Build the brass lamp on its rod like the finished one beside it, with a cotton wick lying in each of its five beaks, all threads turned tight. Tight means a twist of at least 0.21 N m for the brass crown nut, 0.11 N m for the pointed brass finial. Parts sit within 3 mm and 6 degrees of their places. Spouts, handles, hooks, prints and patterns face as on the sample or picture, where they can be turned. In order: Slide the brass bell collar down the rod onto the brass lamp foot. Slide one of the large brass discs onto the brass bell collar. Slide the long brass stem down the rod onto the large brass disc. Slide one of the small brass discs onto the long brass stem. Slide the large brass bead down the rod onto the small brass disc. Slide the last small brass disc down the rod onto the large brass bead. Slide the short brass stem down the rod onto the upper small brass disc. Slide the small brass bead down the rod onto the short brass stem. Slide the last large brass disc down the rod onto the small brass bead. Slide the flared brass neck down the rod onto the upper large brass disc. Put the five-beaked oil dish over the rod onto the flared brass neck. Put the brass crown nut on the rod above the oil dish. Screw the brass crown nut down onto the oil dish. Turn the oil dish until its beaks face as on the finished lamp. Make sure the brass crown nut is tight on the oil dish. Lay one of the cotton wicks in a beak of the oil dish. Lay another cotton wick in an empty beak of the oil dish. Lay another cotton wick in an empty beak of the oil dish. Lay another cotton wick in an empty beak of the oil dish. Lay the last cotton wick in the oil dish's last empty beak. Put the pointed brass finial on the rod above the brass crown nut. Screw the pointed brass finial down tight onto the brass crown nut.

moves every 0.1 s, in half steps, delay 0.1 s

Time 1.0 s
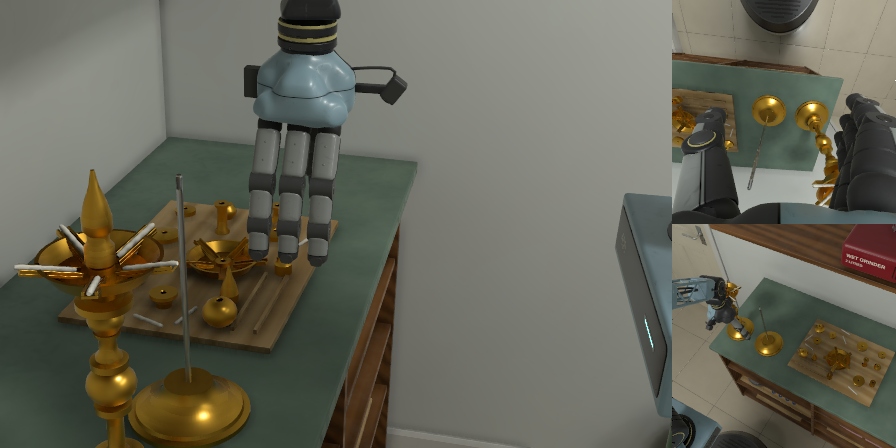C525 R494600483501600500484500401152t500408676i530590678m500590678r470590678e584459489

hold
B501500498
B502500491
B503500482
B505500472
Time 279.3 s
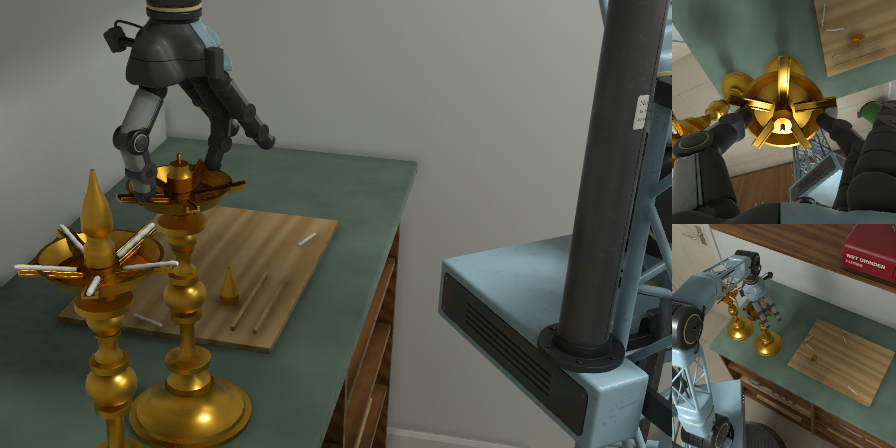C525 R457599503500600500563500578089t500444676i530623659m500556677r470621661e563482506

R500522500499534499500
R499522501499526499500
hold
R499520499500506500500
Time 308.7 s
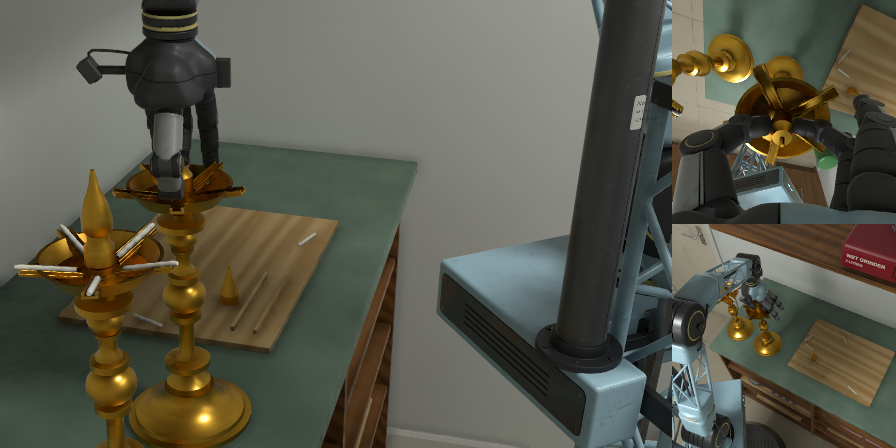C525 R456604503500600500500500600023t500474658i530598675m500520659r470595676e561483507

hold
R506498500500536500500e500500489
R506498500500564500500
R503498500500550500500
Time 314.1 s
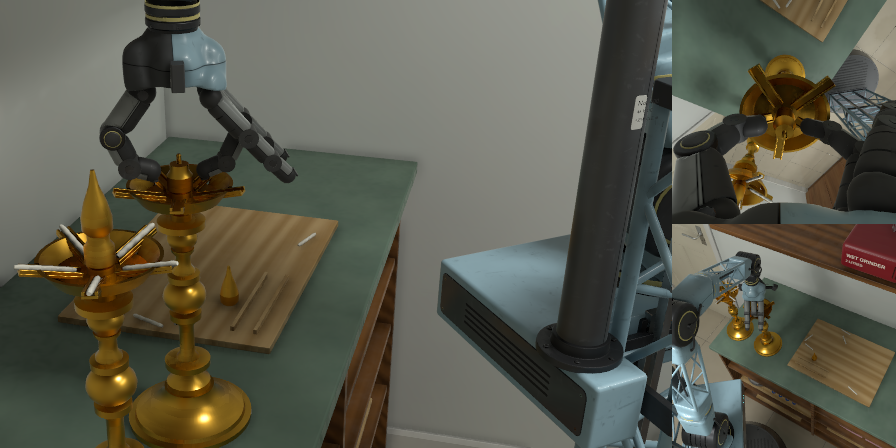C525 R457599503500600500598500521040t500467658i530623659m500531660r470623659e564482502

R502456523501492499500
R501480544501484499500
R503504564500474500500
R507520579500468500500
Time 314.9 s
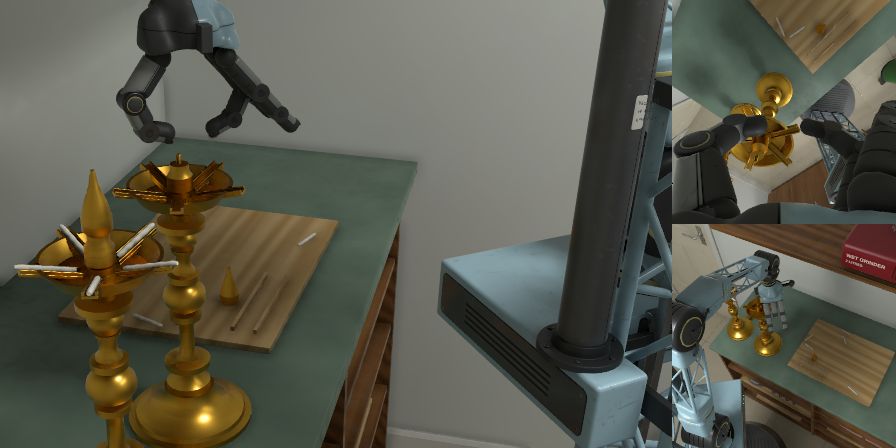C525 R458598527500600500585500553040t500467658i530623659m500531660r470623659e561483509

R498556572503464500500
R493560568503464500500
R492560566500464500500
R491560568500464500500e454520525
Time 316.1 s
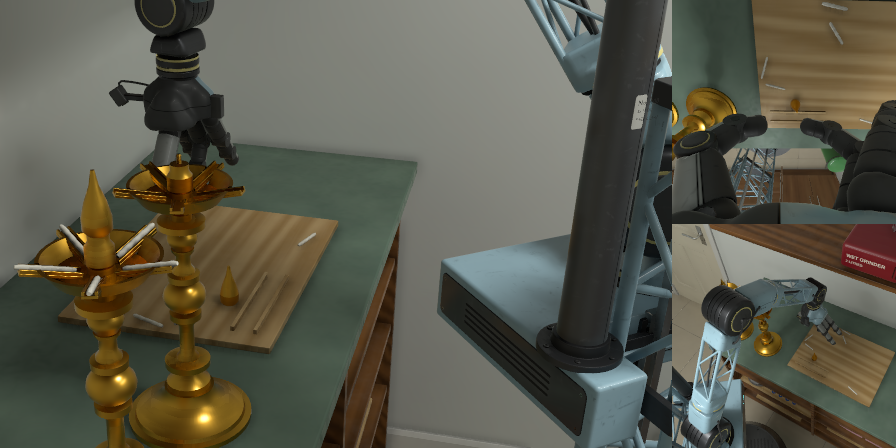C525 R447634567500600500523500597040t500467658i530623659m500531660r470623659e533499529

R464560560501464501500
R462560559501466501500
R464558560501466501500
R464558560500464500500
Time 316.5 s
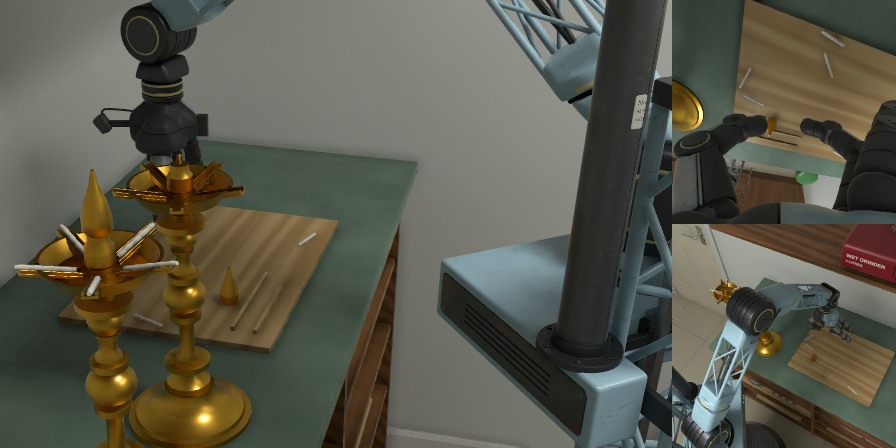C525 R438649582500600500493500600040t500467658i530623659m500531660r470623659e521512543

R464558560499464501500
R462556559500464503500
R465552559501466501500
R467548552501470501500
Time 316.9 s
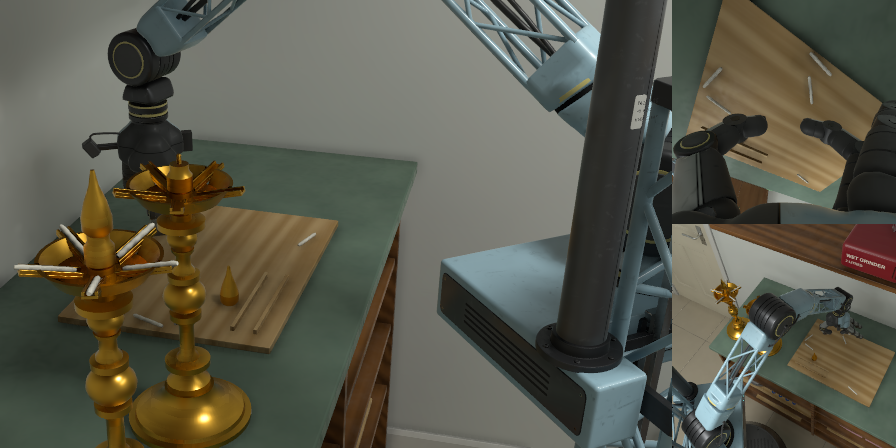C525 R430661594501600499466501594040t500467658i530623659m500531660r470623659e513526555

R472540543501476501500
R483528531501482501500
R490514518501488501500
R494508508
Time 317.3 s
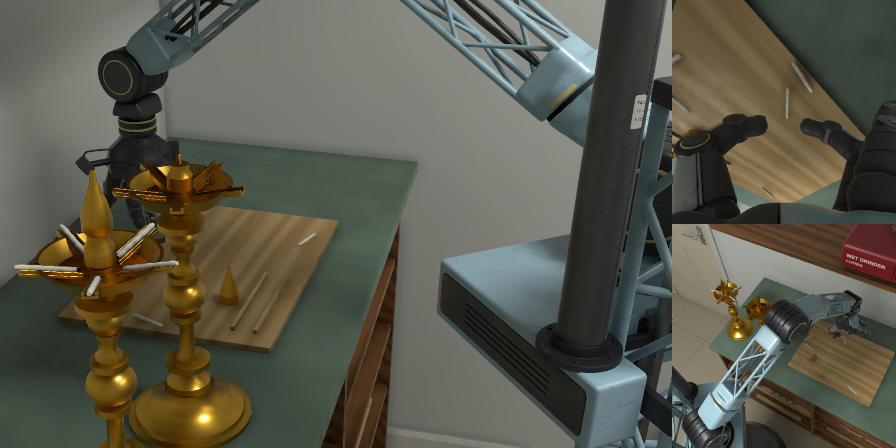C525 R425669603501600500451501587040t500467658i530623659m500531660r470623659e510535561

R497502506
hold
hold
R500500500
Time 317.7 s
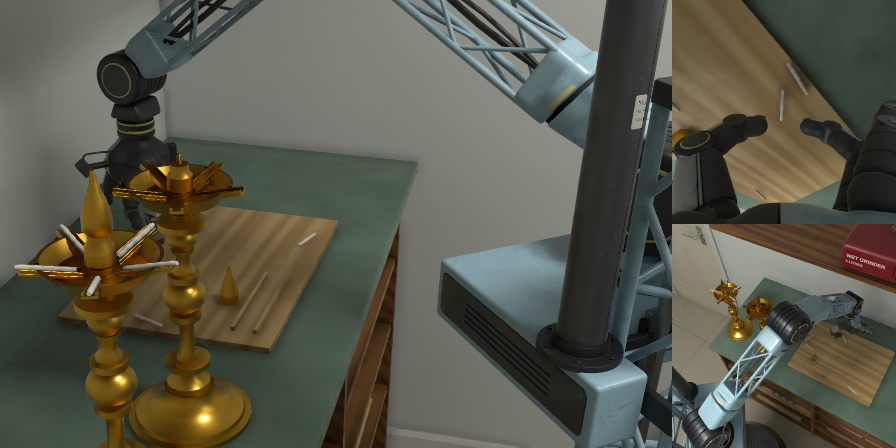C525 R424669604500600500450500587040t500467658i530623659m500531660r470623659e510535561

R500500500500498500500
hold
hold
R501508499t500502500i500502498m500498500r500502498
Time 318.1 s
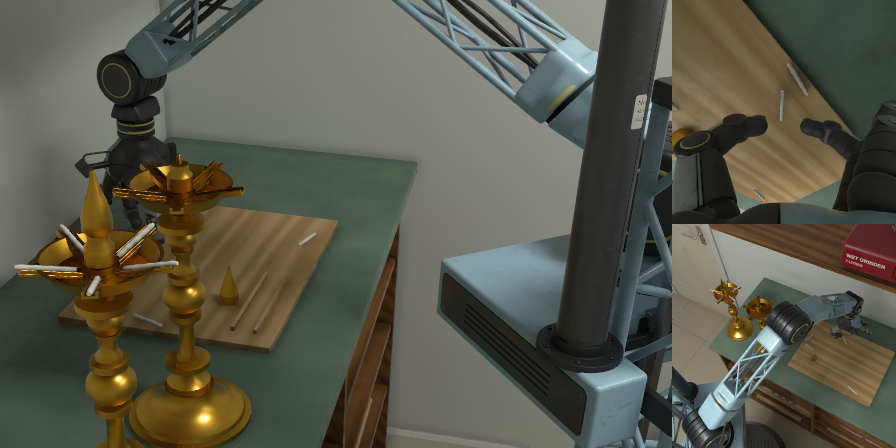C525 R424669604500600500449500586040t500467658i530623659m500531660r470623659e510535561

R501518499t500506500m500495500
R500530497t500509500m500492500
R500538497t500510500m500490500
R500540500500498503500t500501499i500502498m500495498r500502498
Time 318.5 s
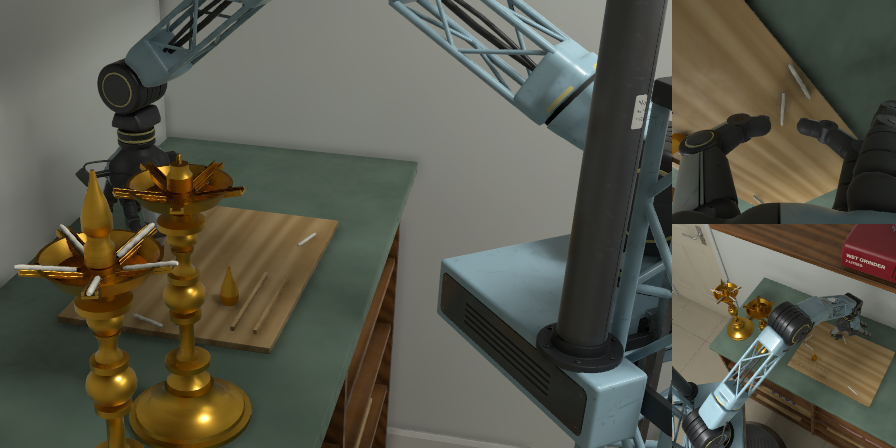C525 R424675603501600500449500586026t500475658i530622659m500524660r470622660e508538562

R500536500t500497500m500499500r500503497
R503526500500500500500t500499500i500503497m500498500
R500516500t500503500m500497501
R500508500t500505500
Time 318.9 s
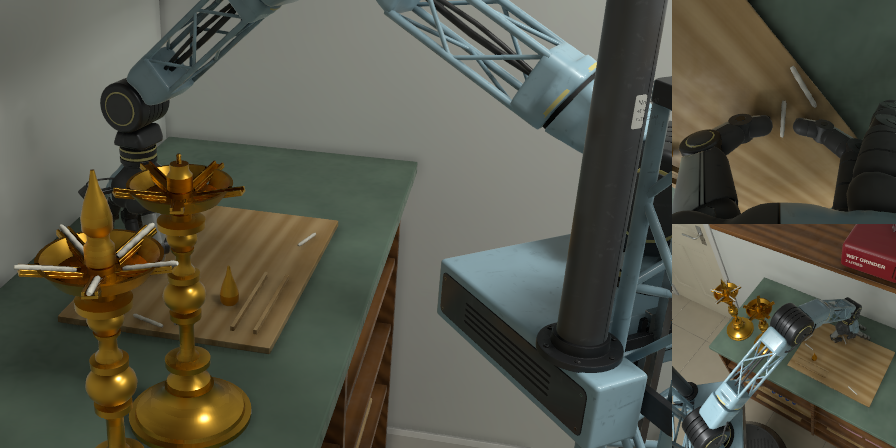C525 R424681603500600500449500586023t500474658i530621660m500520660r470621660e507542563

R500506500t500503499i500503497m500496499r500503497
Rt500507497i500499500m500489495r500499500
Rt500502500i500503497m500500501r500504497
Rt500502499i500504497m500498499r500504496
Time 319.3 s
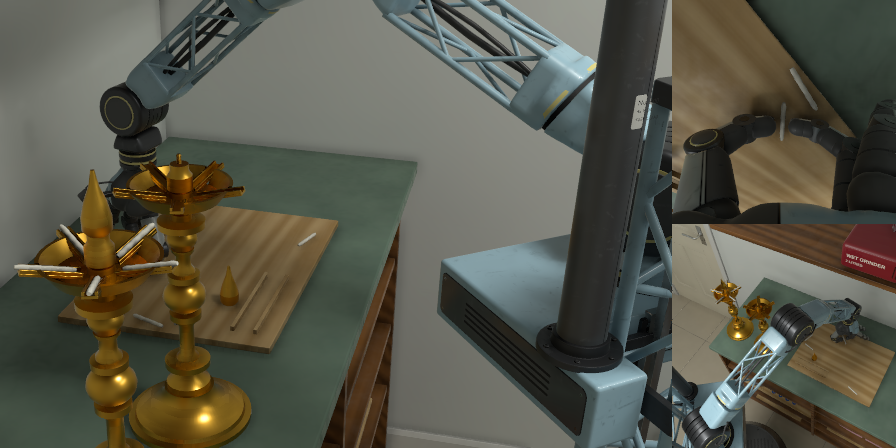C525 R424682603500600500449500586010t500480656i530618663m500513657r470619662e506542563

Rt500499502i500509492m500506503r500504497
Rt500500501i500505495m500500501r500505496
Rt500504501m500497501
Rt500506500
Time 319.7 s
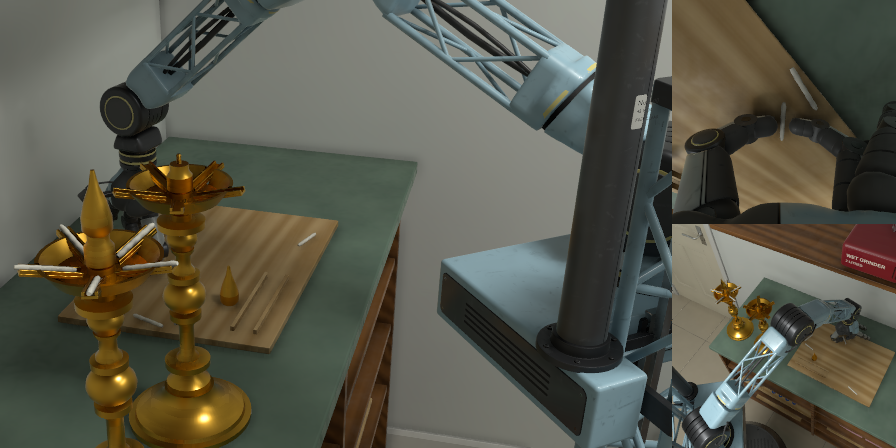C525 R424682603500600500449500586012t500480658i530624657m500515660r470623659e506542563

Rm500495500
Rt500505500m500495500
Rt500504500m500495500
Rt500504500m500496500
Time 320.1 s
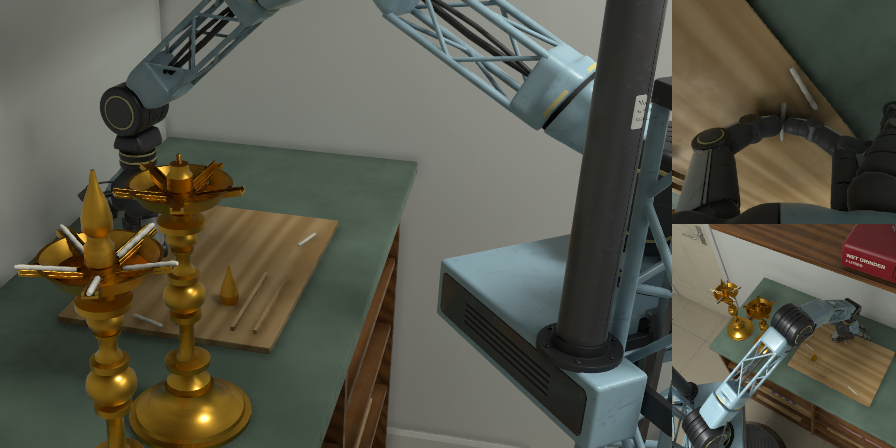C525 R424682603500600500449500586001t500486658i530624657m500510660r470623659e506542563

Rt500504500m500497500
Rt500500499i500500501m500498499
Rt500501498i500496504m500495497r500498501
Ri500493506r500494505
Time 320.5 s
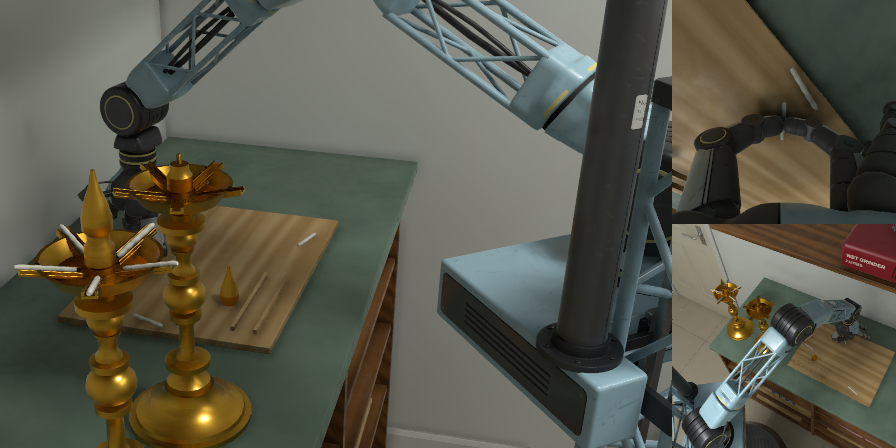C525 R424682603500600500449500586000t500487658i530625657m500509661r470623659e506542563

Rt500503498i500493506m500494497r500493506
Ri500492506r500495504
Ri500492506r500495503
R503498500i500492506r500495503
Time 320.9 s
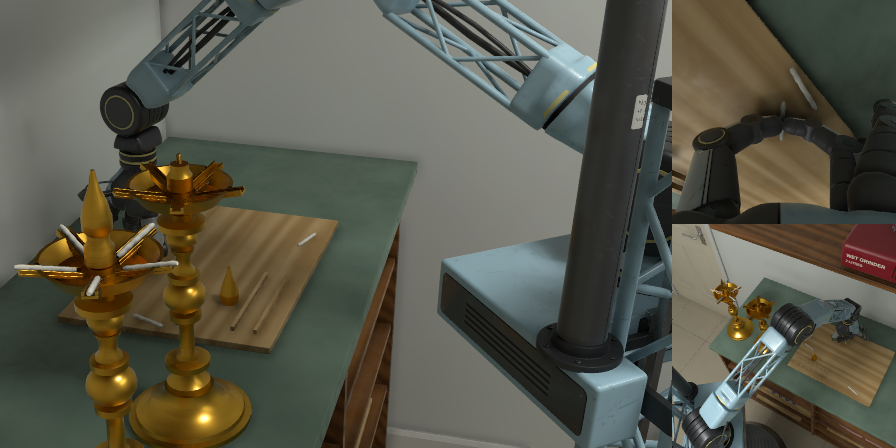C525 R424682603500600501449499586000t500486658i530614665m500508660r470616665e506542563

R503492500i500492505m500495497
R500480500i500493505r500492505
R500466500i500495503r500492505
R501446499i500495503r500492505
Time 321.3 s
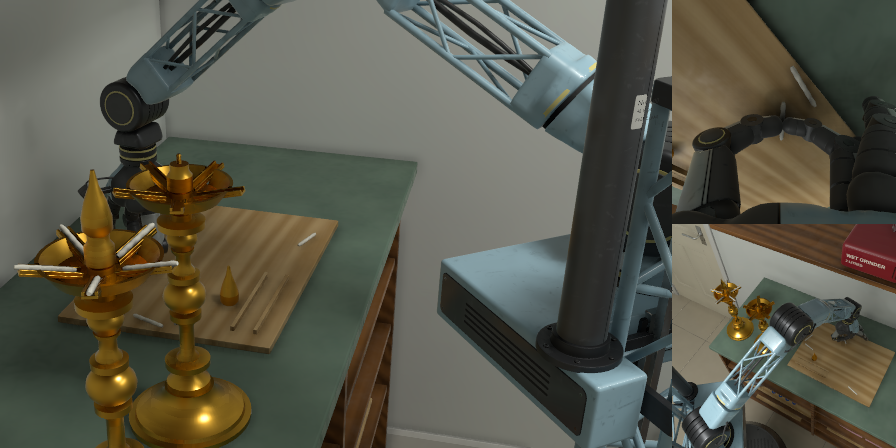C525 R424678603500600500449500586000t500486658i530606671m500508660r470608669e508539562

R504434493i500498501r500493504
R512430478499500501500i500498501r500494503
R520430461497502503500
R532428444497504503500
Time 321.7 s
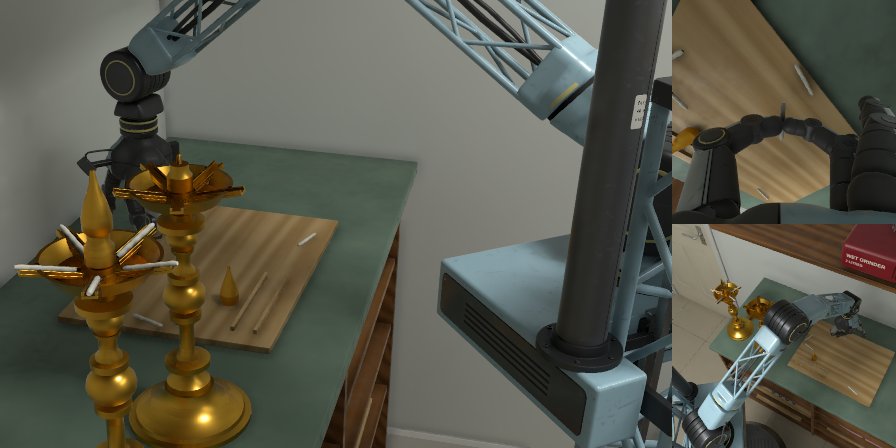C525 R426664599498600500449500586000t500486658i530603673m500508660r470601673e514528559

R539430431497504503500
R542430423497502503500i500498501
R542430423496502504500
R541430424496504504500
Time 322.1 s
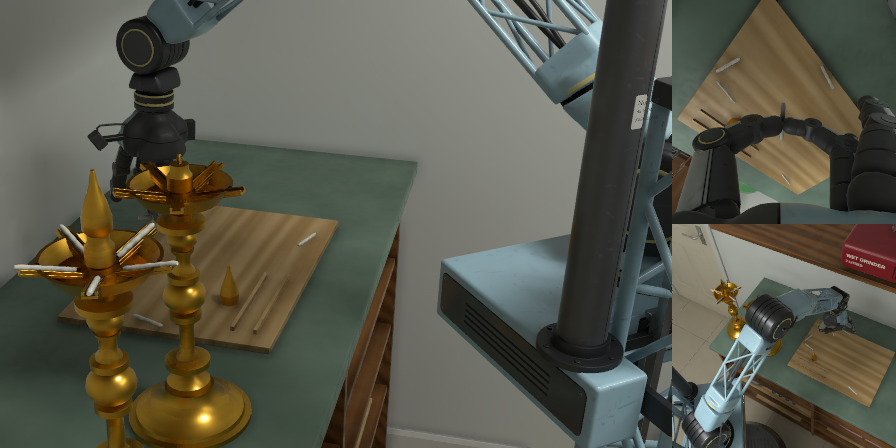C525 R435649583495600498451499587000t500486658i530602673m500508660r470600674e525512549

R538430424496504504500
R534430423496502504500
R531428423496502504500
R528428423497504503500
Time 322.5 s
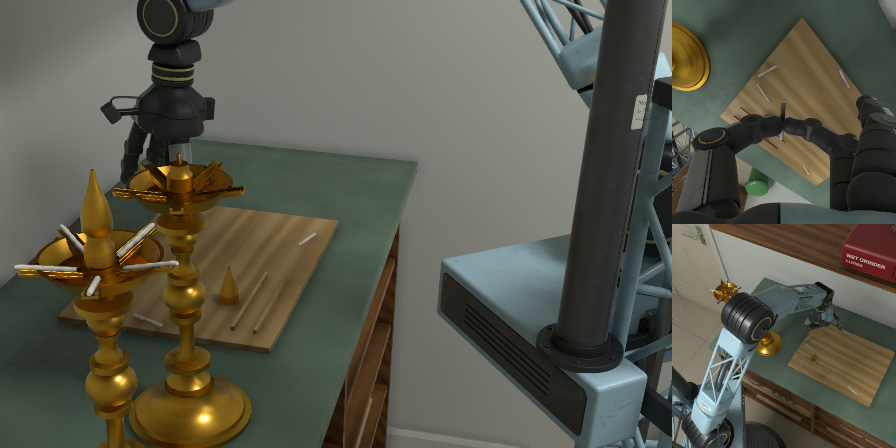C525 R442634567491599496453499588000t500486658i530601673m500508660r470600674e538498539

R524426421497504503500
R521426418496502504500
R517426420496502504500
R510426418496504504500
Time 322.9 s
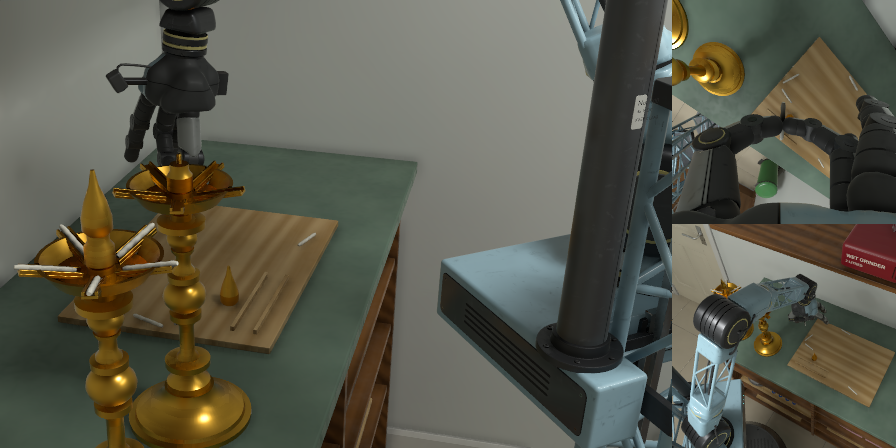C525 R447618550487599495455499590000t500486658i530601673m500508660r470600674e551489529

R503426419496504504500
R494426419497502503500
R488428419497502503500
R483436413496504504500
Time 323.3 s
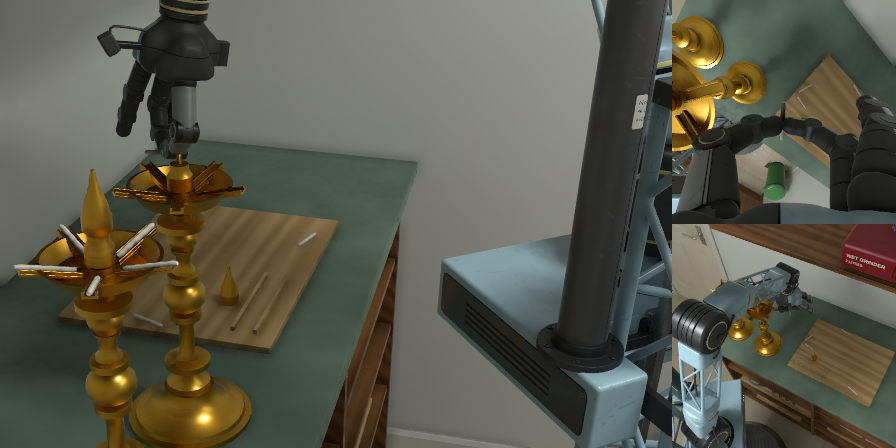C525 R446603533484598493458499591000t500486658i530601673m500508660r470600674e560484520

R486448408496504504500
R489468405497502506500
R494486405497502506500
R498498415
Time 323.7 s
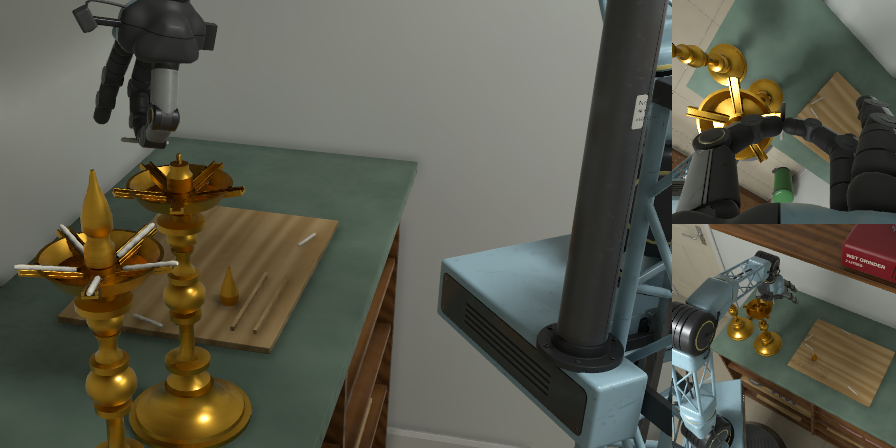C525 R444595513480598492460499592000t500486658i530601673m500508660r470600674e564482515

R500504428497502503500
R499508442497502503500
R501506455499502504500
R500502472
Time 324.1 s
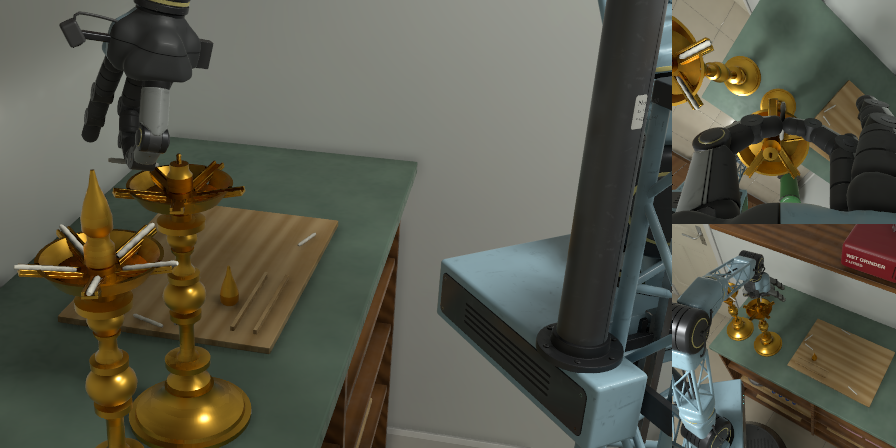C525 R444596500478597491462499592000t500486658i530601673m500508660r470600674e565482512

R502500484499500501500
R500502494
R500502497
hold
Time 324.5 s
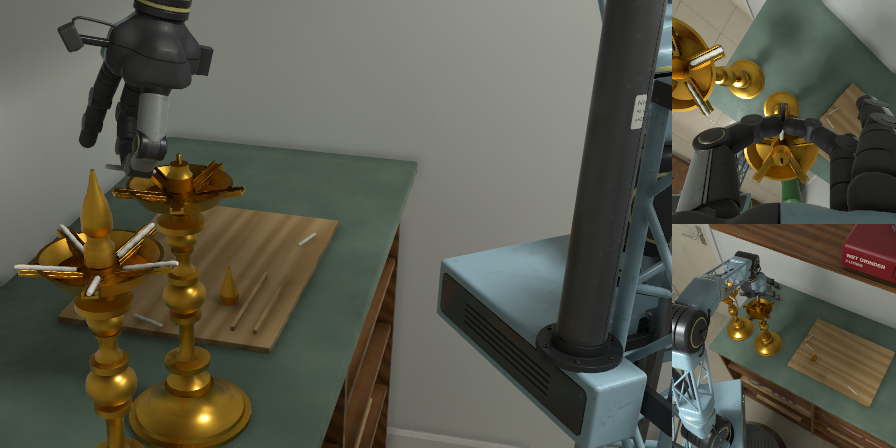C525 R444597498477597491462500592000t500486658i530601673m500508660r470600674e565482511

R501500499
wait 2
R503508503
R506516503500498500500
R506518503
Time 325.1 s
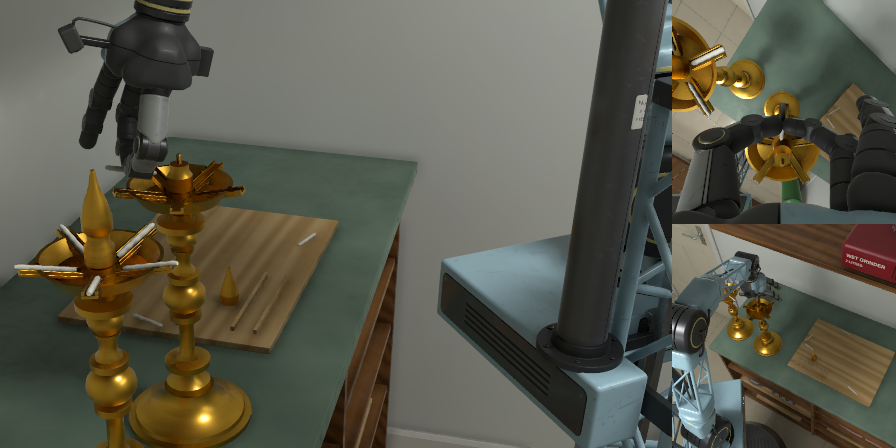C525 R444598498477597491461500592000t500486658i530601673m500508660r470600674e565482511

R503514503
R501512501
R501512501
R500510500
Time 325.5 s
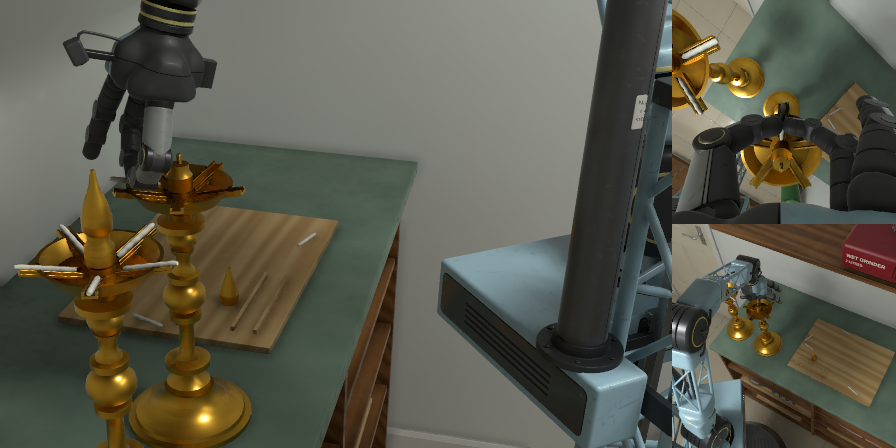C525 R445601498477597491461500592000t500486658i530601673m500508660r470600674e564482512

R500506500
hold
hold
hold
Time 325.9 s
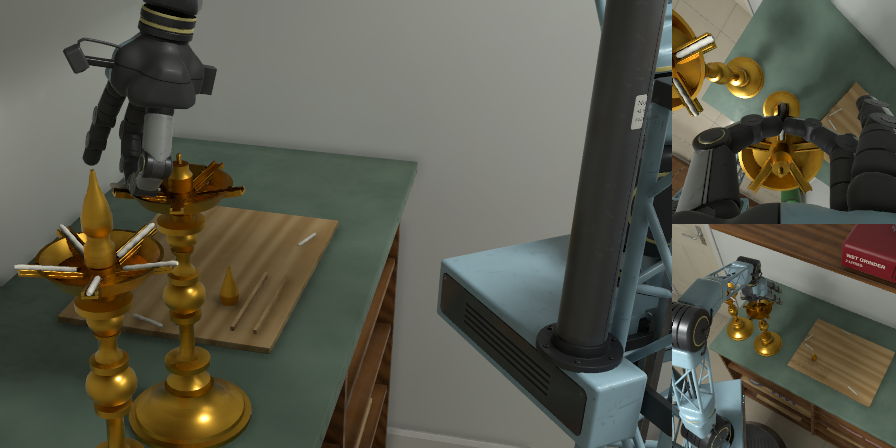C525 R445602498478597491461500592000t500486658i530601673m500508660r470600674e563482512

Rt500502499m500497498
Rt500501500m500499500
Rt500499500m500501500
hold
Rt500498500i500503498m500503500r500503498
Rt500495500i500513492m500507500r500513492
